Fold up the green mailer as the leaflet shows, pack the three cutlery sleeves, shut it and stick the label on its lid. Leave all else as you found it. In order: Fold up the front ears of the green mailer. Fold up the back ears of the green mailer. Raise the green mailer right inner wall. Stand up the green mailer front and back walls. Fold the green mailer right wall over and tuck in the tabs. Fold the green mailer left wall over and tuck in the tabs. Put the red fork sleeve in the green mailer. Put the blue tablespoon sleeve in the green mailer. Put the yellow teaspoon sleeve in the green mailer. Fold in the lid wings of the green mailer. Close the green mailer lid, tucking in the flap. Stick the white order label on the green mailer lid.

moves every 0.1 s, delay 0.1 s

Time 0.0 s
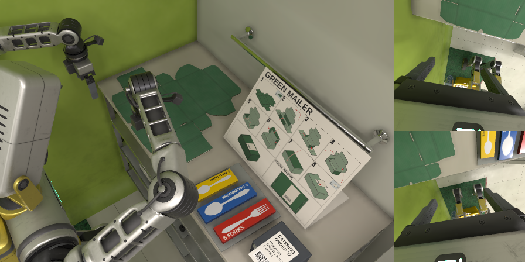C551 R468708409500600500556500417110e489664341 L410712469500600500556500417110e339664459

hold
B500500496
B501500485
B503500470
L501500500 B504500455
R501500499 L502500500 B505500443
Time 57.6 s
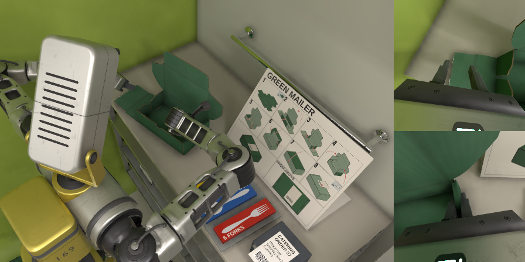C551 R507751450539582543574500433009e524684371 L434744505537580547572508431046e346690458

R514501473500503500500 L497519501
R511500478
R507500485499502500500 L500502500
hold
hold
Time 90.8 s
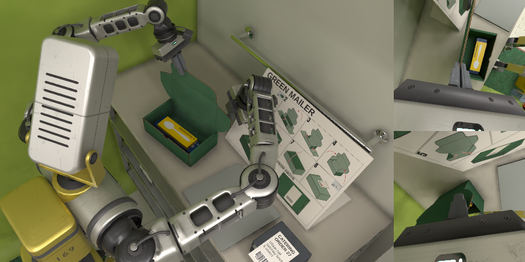C551 R526722441472591529530537412000e536680354 L490698470533593485431513429002e404670474

R482500487502502497500e508498481 L500502501
R479500491504503496500e506496485
R476500496506503495500
R474501504508504493500 L501503502
R474501511509505492500
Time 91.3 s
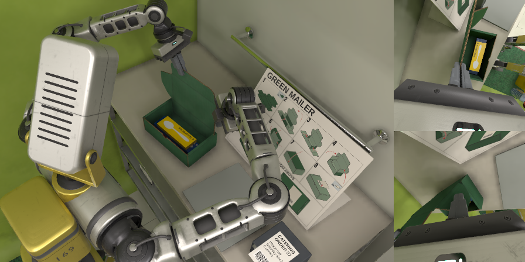C551 R517721436480591537529541414000e540678344 L490698470533593484430513430002e404670474

R478501516511507489500
R483500520513508487500
R490500521513507488500
R494499520511506491500
R499499517508504493500
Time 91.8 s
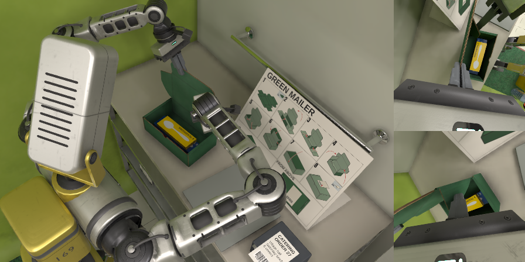C551 R508722443504583556528553420000e538673348 L490698470533593485430513429002e404670474

R501499514506502495500
R502499509
R502500505501501499500
hold
R501499500
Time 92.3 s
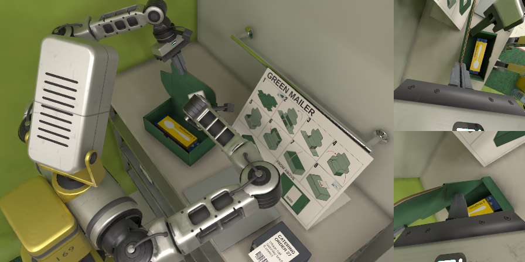C551 R508722449512577562528557423000e536673352 L490698471533593485431514429002e404670474

R499495495
R496489489 L501502499
R496480479 L501501499
R498475473 L501500499
R499482481
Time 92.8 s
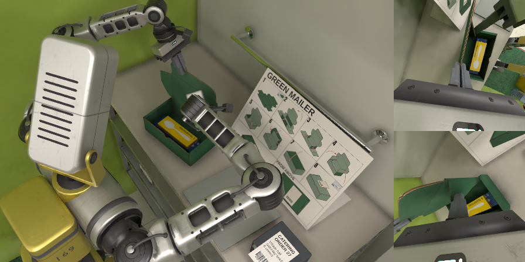C551 R506717444513577562528557423000e537670348 L490698471533593485431514429002e404670474

R500494493
R500500500
L500500500
hold
hold
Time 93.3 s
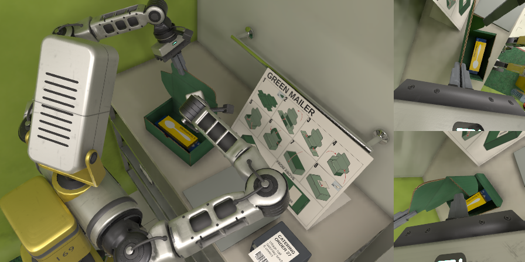C551 R506712439513577562528557423000e538667344 L490698470533593485431513429002e404670474

hold
R500499500499502502540 L500500501500500499538
R499490502495511508500
R498481504491521514500 L500497501500499500500
R497476505488527517500e482481522 L498484506500498500500
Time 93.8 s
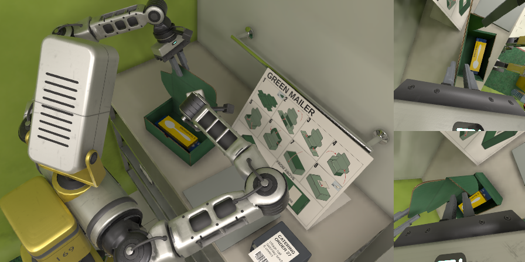C551 R506711439513580559520556420030e537666345 L490698470534593485431514429034e404670474

R497476504487528518500e481482522 L496472512498495501500
R497475505488528519500e481485522 L492477517494484504500
R496475505488528519500 L491490519489473507500
R496476506488527518500 L491499520487467509500
R496477510489526517500 L491500519487466509500
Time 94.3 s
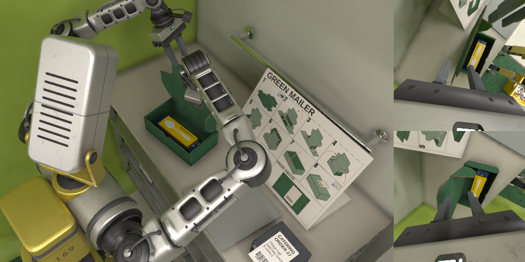C551 R505698442507594533460533415040e527658357 L488689477532594484448503415040e405666473

R499484520492519512500 L492500517488468508500e500496498
R502491531495512507500 L493500516489471507500e500496498
R503500533497507504500 L493500517489472507500e502497498
R503510526 L492501518488469508500
R503517517500501500500 L492500518487467508500
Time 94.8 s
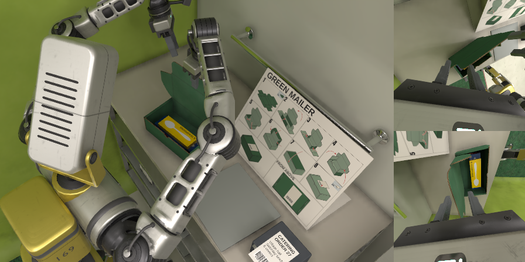C551 R504691453495598519431511428040e511658374 L483689486528594480504478402040e406664472

R503518508 L492500518487466508500
R501515503 L492500519487466509500
L492500519487466509500
L492503519487465509500e507498498
L491509520487465509500e504501499
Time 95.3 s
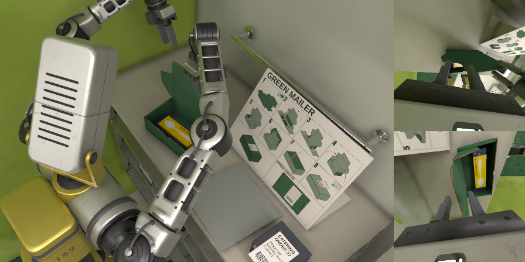C551 R504698458495598519430510429040e509662377 L479689496527593475563463432040e409664472

L491520519489471507500e498508503
L491540516493482504500e488518508
L492548511497492502500
L494540506499497501500
L497524503
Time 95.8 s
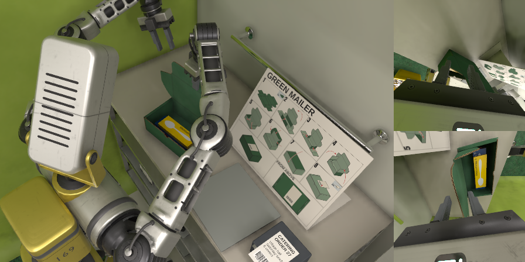C551 R504698458495598519430511429040e509662377 L474704505529591471589463472040e406670474

L499510501
hold
L500500500
hold
R500500500500500500460 L502505496500500500460
L508516486
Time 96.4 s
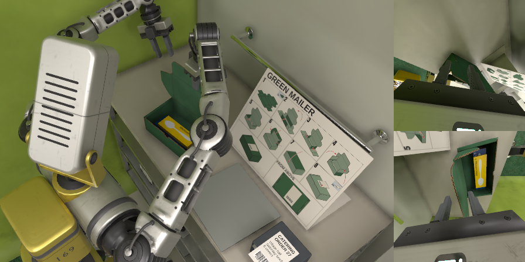C551 R504698458495598519430511429040e509662377 L474710506529591472589463472040e404673475

L512524478
L513526476
R501500500 L508520478
L499510483
L491502487500500499500e482498500
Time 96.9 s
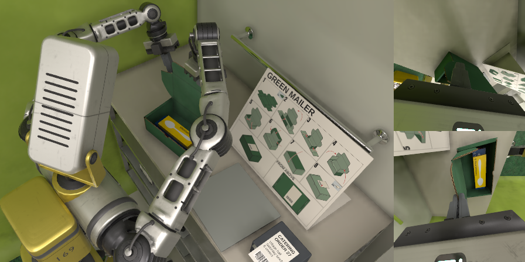C551 R504698458495598519430510429002e509662377 L479721496529592472589464472000e400677476

L487499488501500499500
R501501500 L485500487502499498500
R501502500 L486500484502498498500
R501503501 L489500481503498497500
L494500478504497495500
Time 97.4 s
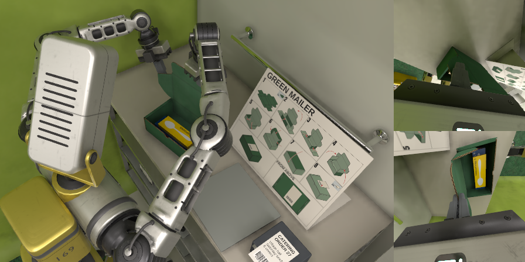C551 R504698458495598519431510429002e509662377 L472722489532591475588462473000e388678476

L499500475506496493500
L507500474508496492500
L514501476510494491500
L519501482512492489500
L521500488512492487500
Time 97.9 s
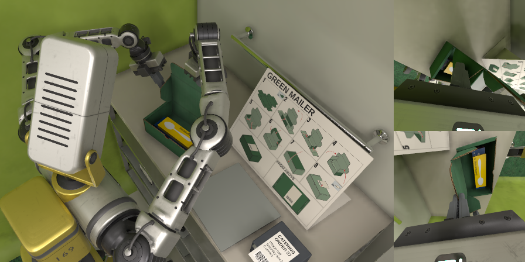C551 R504698457494598519431510428002e509662377 L473722477545589491585454474000e377679474

L521500494511494488500e500498500
L519500497509495490500e504497501
R499503501 L516499500507497493500e506496501
L511500502504498496500e507498501
L507500503e505499501
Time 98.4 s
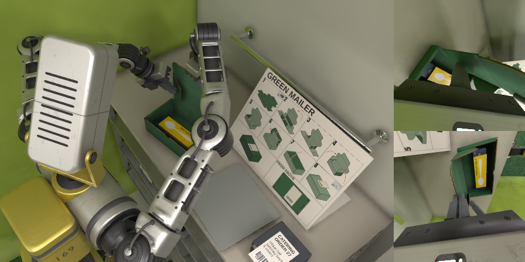C551 R505698457495598519430511429002e510662377 L482722473561579512578444474000e377678474

Le502501501
L502500502
L499498500
L494494497
L485486496
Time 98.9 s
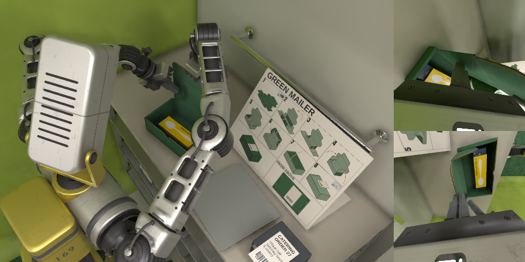C551 R505698457495598519430511429002e510662377 L484721474561578514578443474000e378678474

R499501501 L476476497
R499500501 L475474503498505504500
L483481511495515513500
R499501500503500497500 L491488515493521519500
R497502498509501492500 L495491513493521518500
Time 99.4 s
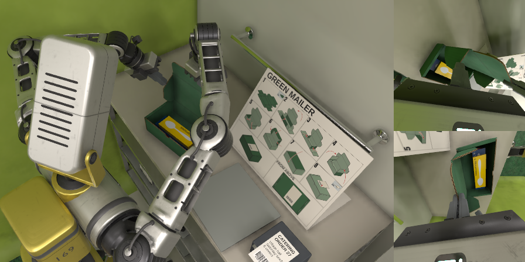C551 R505698457495598519431510429002e509662377 L474711474556583506580448468000e372678472

R495503495513501487500 L496492511494518514500
R494504494515500485500 L497494512494516513500
R494506494518500482500 L501495518494517515500e541486503
R493508492522500478500 L505495523494519517500e552484500
R493511491525500475500 L516500524496515513500
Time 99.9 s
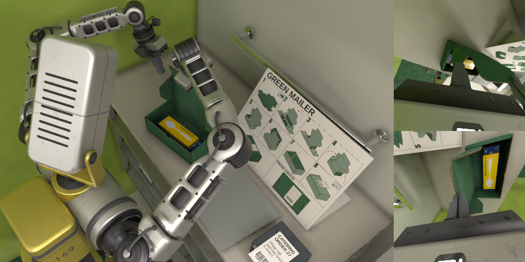C551 R502699455517590541436542435002e519656365 L472707482527594480577466446000e389671475

R493514491527500473500 L534511524498508507500
R494517492528500472500 L546522512
R494519493527500472500 L548527489
R496519495526500473500 L545527471
R498520497526501474500 L543527464e526506492
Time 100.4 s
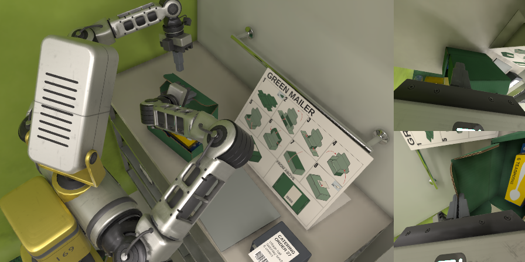C551 R498704450551540577472592471002e516650364 L489713487512595473572473436000e418671472

R498516499519500481500 L541527462
R499510499508500491500 L537528462
L528527466
L516524474
L507517484
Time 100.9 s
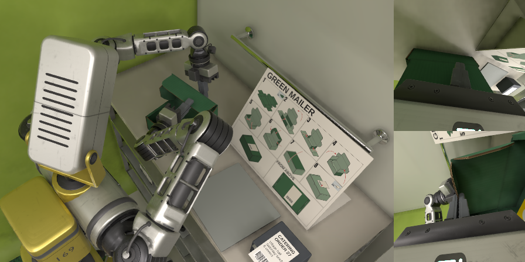C551 R497709449557500582500600500002e508658376 L509728468512596474572474436000e432676467

hold
L501502500
hold
hold
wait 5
R500508499498500501532 L502500500
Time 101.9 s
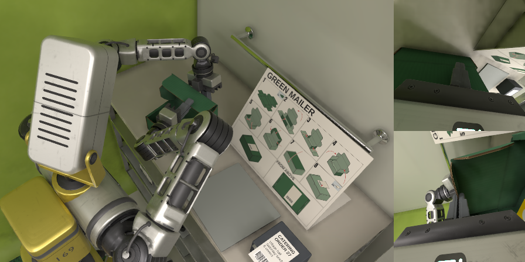C551 R497709449557500582500600500002e508658376 L511732463512596474572473436000e433678467

R500512498 L503500499
R501513498
R501508498499500502500
R500509498494500507500 L500501499
R500512498487499513500 L499502498
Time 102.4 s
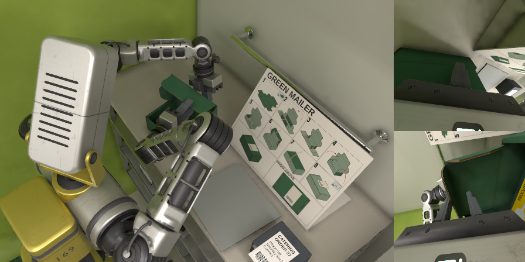C551 R496713448556503583498600498035e508660377 L511732463512596474572473436000e433678467

R500514497482497517500 L497503497
R499514496481496520500 L494502495
R495514493482495520500 L491502491e489496505
R492515490484495519500 L490502489500499499500e487495506
R488517486486495518500 L491501491502497499500e486493505
